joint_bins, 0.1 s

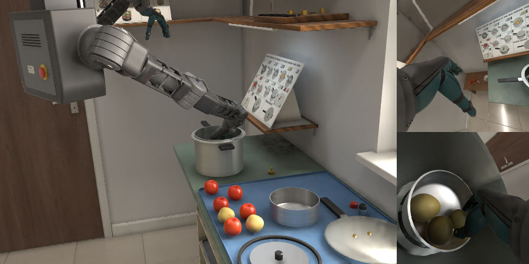R joints 55 2 -58 20 90 -61 -122, 632 -73 60, 31 5 -95, -39 91 -9, 36, tips 16 11 124, 15 81 125, 6 44 68, -10 42 60. L joints 72 46 -39 103 57 -102 37, 579 264 563, 0 0 -100, -100 0 0, 96, tips 15 12 123, 21 -106 124, 4 -106 125, -13 -107 122. Torso joints 564. Base. Camera -531 -1239 687, 63 71 -31, 74 -67 -6

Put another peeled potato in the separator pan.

127 131 127 134 127 128 132 95 128 128 128 128 128 128 128 128 130 128 128 129 128 128 128 128 128 128 128 255 128 128 128 128 128 128 128 128 128 128 128 128 128 128 128 128
